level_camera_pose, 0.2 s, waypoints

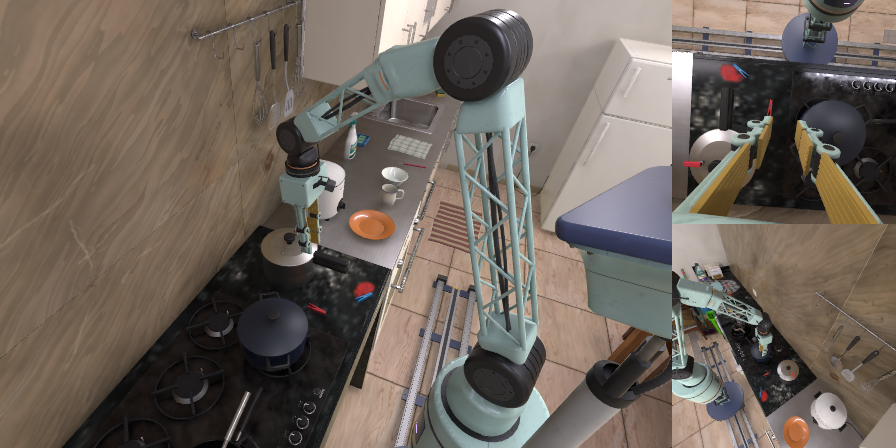R -11 789 869, 12 99 -5, -42 1 -91, 38. Base. Camera 1160, 5 64 77, 100 -8 0
R497697467512599495458501409038 B500500500

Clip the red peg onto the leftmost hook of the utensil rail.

R499711472506600498458500409038
